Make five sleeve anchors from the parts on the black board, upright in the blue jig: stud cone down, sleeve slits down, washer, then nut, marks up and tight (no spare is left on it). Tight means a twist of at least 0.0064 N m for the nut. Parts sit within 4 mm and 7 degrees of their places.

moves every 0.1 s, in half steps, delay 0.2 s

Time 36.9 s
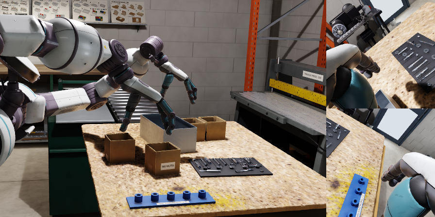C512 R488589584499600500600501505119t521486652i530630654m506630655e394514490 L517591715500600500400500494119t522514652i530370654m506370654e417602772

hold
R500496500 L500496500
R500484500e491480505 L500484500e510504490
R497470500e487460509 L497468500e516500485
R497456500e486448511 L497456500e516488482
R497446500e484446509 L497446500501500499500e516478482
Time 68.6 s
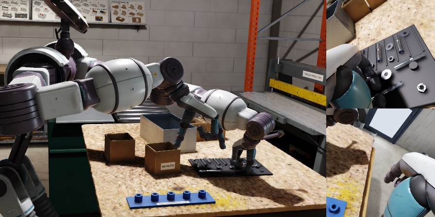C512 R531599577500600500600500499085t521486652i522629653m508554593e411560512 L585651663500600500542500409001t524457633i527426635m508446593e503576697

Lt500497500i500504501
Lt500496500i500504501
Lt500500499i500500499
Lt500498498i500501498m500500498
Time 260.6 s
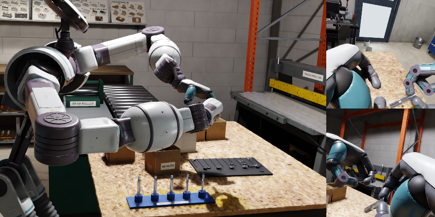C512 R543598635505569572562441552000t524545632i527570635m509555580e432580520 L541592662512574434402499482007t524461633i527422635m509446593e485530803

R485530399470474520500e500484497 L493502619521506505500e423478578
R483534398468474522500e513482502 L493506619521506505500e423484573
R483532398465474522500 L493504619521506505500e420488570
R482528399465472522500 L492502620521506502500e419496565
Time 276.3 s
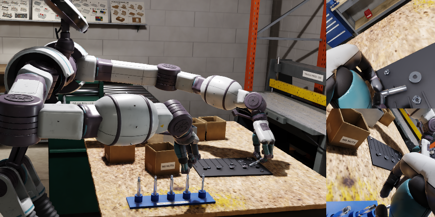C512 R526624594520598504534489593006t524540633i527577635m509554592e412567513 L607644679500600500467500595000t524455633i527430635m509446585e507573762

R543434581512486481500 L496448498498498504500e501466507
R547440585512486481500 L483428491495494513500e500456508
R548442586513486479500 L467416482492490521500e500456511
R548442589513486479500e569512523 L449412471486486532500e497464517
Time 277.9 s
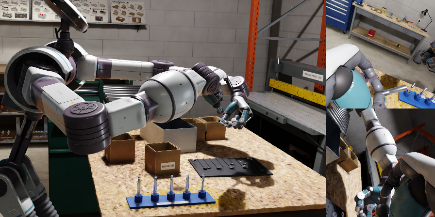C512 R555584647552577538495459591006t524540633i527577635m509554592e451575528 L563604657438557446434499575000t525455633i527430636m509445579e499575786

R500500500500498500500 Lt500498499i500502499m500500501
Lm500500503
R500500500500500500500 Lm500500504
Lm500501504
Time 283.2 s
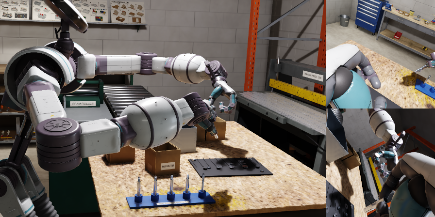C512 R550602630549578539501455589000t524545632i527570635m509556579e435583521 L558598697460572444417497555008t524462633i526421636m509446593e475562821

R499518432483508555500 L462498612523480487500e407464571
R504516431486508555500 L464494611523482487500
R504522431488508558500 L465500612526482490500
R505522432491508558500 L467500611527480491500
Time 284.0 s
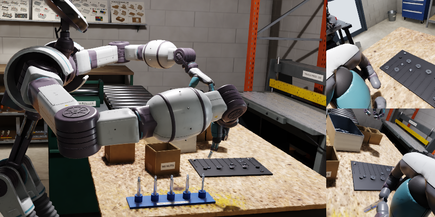C512 R547611600479595523537486592000t524545632i527570635m509556579e448577526 L544597746489593465404498527008t524462633i526421636m509446593e438553846

R504528469500504530500 L468494609528482495500e433504522
R502542487499502517500 L467502608527480497500e436508519
R502536496 L470500602527480497500
R499520501 L473500588524484497500
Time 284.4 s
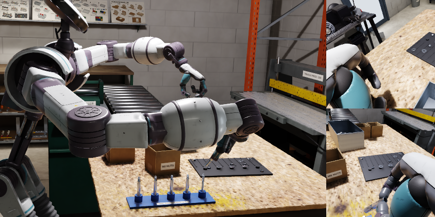C512 R546617593458588524542495591000t524545632i527570635m509556579e453579530 L537598770497598483401499512008t524462633i526421636m509446593e422554852

R499508501 L478502576520488498500
L484502556516490499500
L490500539511492500500
Rt500506498i501493496 L495500521508496500500
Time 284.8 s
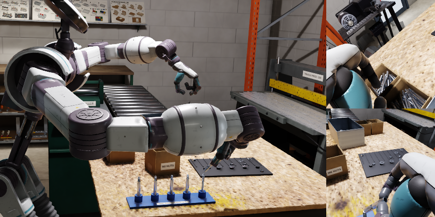C512 R546620593458588523542496591000t524545632i527570635m509556579e453579530 L533597785500600495400500502008t524462633i526421636m509446593e413556854

hold
hold
hold
R500502500501500501500
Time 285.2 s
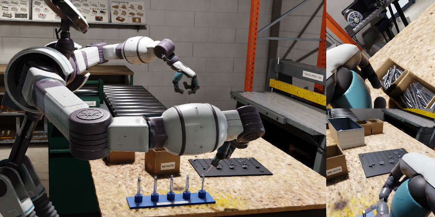C512 R546620593458588523542496591000t524544633i527570635m509556579e454579530 L532597789501600500400501500008t524462633i526421636m509446593e411557854

R499508501503502503500
R497512503504504502500
R496510501
R497506500
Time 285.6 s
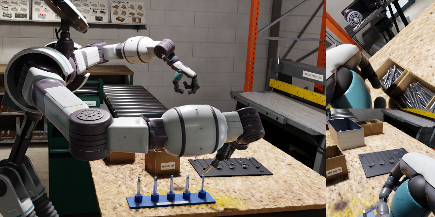C512 R546621593457587525543495590000t524544633i527570635m509556579e453580530 L532598789500600500400500500008t524462633i526421636m509446593e411557854

R499504501
R499504501
R497502503
R496502501501500501500
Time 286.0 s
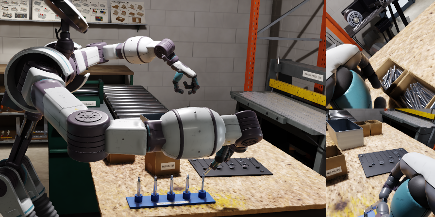C512 R546622593458587526543494590000t524544633i527570635m509556579e452581529 L532597789500600500400500500008t524462633i526421636m509446593e411557854

R496500501
R497500500500500500500
R493496501495500489500
R489492505491498476500
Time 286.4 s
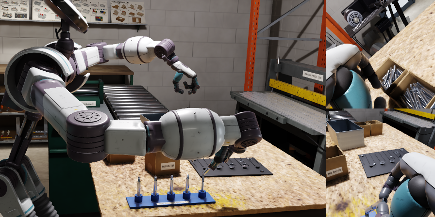C512 R545622594457586526543494590000t524544633i527570635m509556579e452581529 L532597789500600500400500500008t524462633i526421636m509446593e411557854

R484490507490498469500
R483492505490498469500
R484492504491498470500
R486492505491500470500
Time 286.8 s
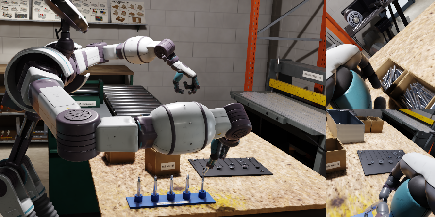C512 R543622594475595519540493591000t524544633i527570635m509556579e444578524 L532597789500600500400500500008t524462633i526421636m509446593e411557854

R486496505490500469500e450480476
R483498505490498469500e451478477
R483496505490498469500
R481500506490498469500
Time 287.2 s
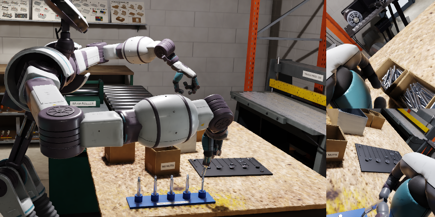C512 R541621595497599511538491592000t524544633i527570635m509556579e434575519 L532597789500600500400500500008t524462633i526421636m509446593e411556854

R484498507491498470500t502507497
R490502504494500481500
R499504501
R503506500
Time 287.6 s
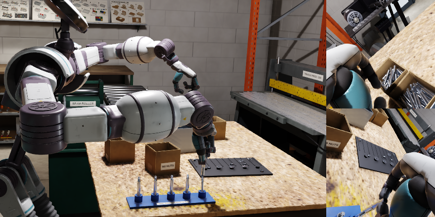C512 R538621596516599504535490593000t524544633i527570635m509556579e425572516 L532597789500600500400500500008t524462633i526421636m509446593e411557854

R504508499
R501508499
R499510499
R499510499
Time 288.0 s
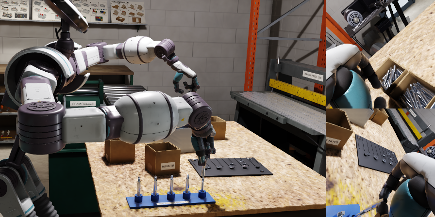C512 R539622596516599504535490593000t524544633i527570635m509556579e425573516 L532598789500600500400500500008t524462633i526421636m509446593e411557854

R500512500
R501512501
R500512500
R500512500
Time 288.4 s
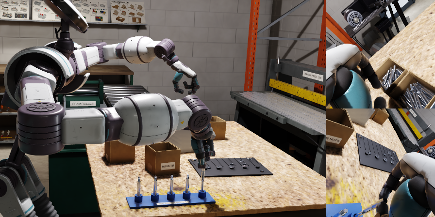C512 R539624596516599504535490593000t524544633i527570635m509556579e425573516 L532597789500600500400500500008t524462633i526421636m509446593e411557854

R500512500
R499510501
R499510501
R500512500
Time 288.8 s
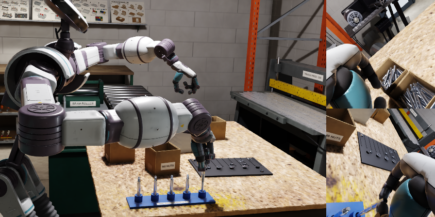C512 R539627596516599504535490593000t524544633i527570635m509556579e425574516 L532597789500600500400500500008t524462633i526421636m509446593e411557854

R500514500
R500512500
R500512500
R500512500
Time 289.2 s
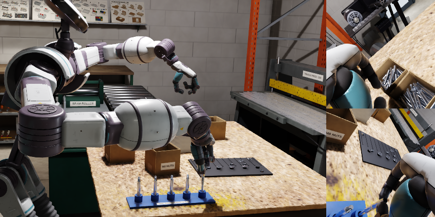C512 R539630596516599504535490593000t524544633i527570635m509556579e425575516 L532598789500600500400500500008t524462633i526421636m509446593e411557854

R500512500
R500510500
R500510500
R500512500
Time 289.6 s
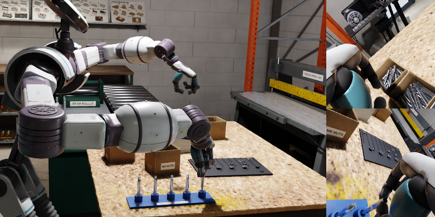C512 R539632596516599504535490593000t524544633i527570635m509556579e425575516 L532597789500600500400500500008t524462633i526421636m509446593e411557854

R500512500
R500512500
R500512500
R500512500
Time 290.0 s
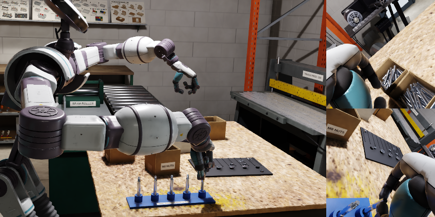C512 R539634596516599504535490593000t524544633i527570635m509556579e425576516 L532597789500600500400500500008t524462633i526421636m509446593e411557854

R500512500
R500512500
R500510500
R500506500
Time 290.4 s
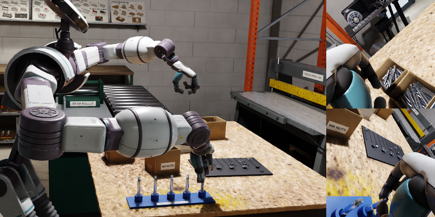C512 R538637596516599504535490593000t524544633i527570635m509556579e425577517 L532597789500600500400500500008t524462633i526421636m509446593e411557854

hold
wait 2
Rt501504499i501496498
Rt500501500i500499500
Rt500499500i500501500
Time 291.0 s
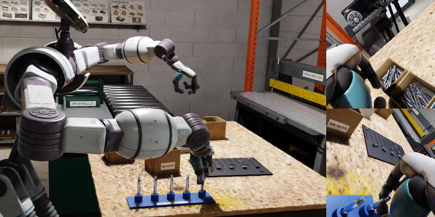C512 R538638596516599504535490593000t524544633i527570635m509556579e425577517 L532597789500600500400500500008t524462633i526421636m509446593e411557854

hold
Rt500499499i500501499
Rt500499500
Rt500495500i499504499
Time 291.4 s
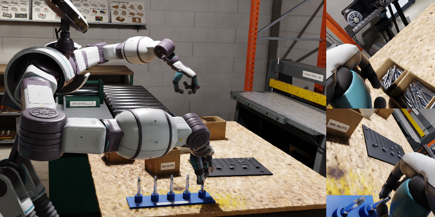C512 R538638596516599504535490593001t524543633i527572635m509556579e425577517 L532597789500600500400500500008t524462633i526421636m509446593e411557854

Rt500490502i498510500m500499506
Rt500489502i498512501m500498509
Rt500493501i499508501m500498509
Rt500498499m499500507
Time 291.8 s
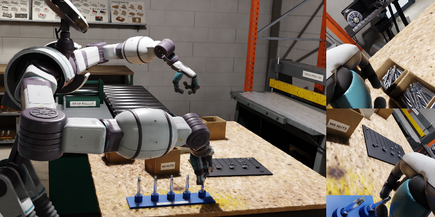C512 R538638596516599504535490593011t524536634i526579634m509555582e425577517 L532597789500600500400500500008t524462633i526421636m509446593e411557854

Rm499500505
hold
Rm500500502
R500498500
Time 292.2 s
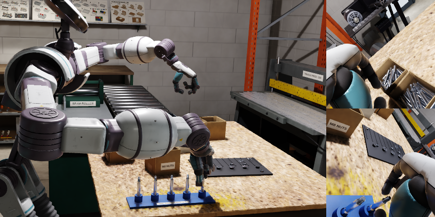C512 R538638596516599504535490593017t524532633i526584635m508554592e425577517 L532597789500600500400500500008t524462633i526421636m509446593e411557854

R500494500
R500480500
R500458500
R504438510500494500500e514484503
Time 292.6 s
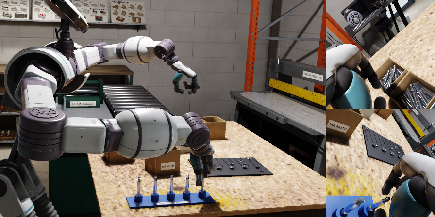C512 R538636596516599504535490593017t524532633i526584635m508554593e425576517 L532598789500600500400500500008t524462633i526421636m509446593e411557854

R513422534497482503500
R526428566496474507500
R538458596494468508500
R547482615494466508500e630522565
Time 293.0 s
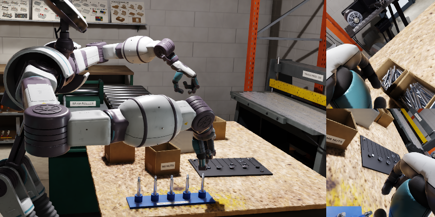C512 R541621603514599504525492596017t524532633i526584635m508554593e434575519 L531597789501600500400501500008t524462633i526421636m509446593e411556854

R548496622494468508500e631516575
R546496622493470507500e625512583
R543498622493470507500e617514593
R543500622494470505500e613508600
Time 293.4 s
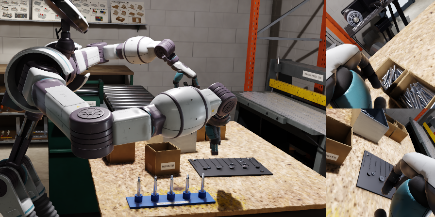C512 R551619627508600503502497600017t524532633i526584635m508554593e461579535 L532598789500600500400500500008t524462633i526421636m509446593e411557854

R544504620494470505500e607504608
R543516616494472505500e597504612
R542536609493472504500e584508613
R533558587493474504500e563520600
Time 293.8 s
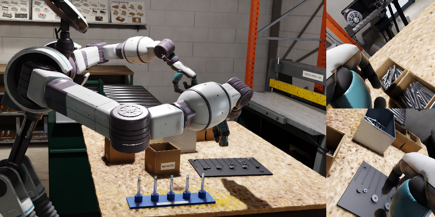C512 R560620652503600500480500598017t524532633i526584635m508554593e484581557 L532597789500600500400500500008t524462633i526421636m509446593e411556854

R521570560496480501500e540526572
R513568532497488500500
R504556510
R500536500
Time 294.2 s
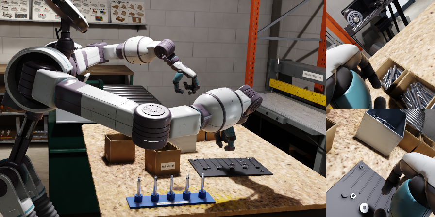C512 R565634666500600497465503594017t524532633i526584635m508554593e494585574 L532598790500600500400500500008t524462633i526421636m509446593e411557854

R499518499
hold
hold
hold
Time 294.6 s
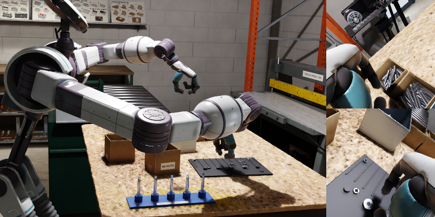C512 R565639666501600497465503594017t524532633i526584635m508554593e493588575 L532597789500600500400500500008t524462633i526421636m509446593e411557854

R496512501
R490524501
R486534502
R484536504 L500500500
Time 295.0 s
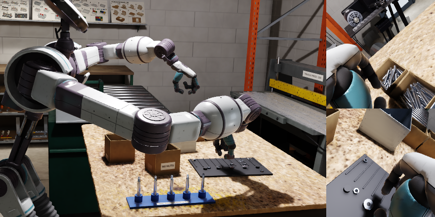C512 R564641667501600497465504594017t524532633i526584635m508554593e493589574 L532598789500600500400500500008t524462633i526421636m509446593e411557854

R489536502e495512494
R494530503
R499520501
R500514500
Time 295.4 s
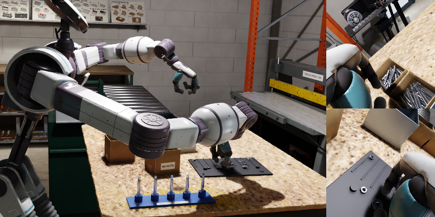C512 R562648667501600496465504594017t524532633i526584635m508554593e492592573 L532598789500600500400500500008t524462633i526421636m509446593e411557854

R500510500
hold
R500502500
hold
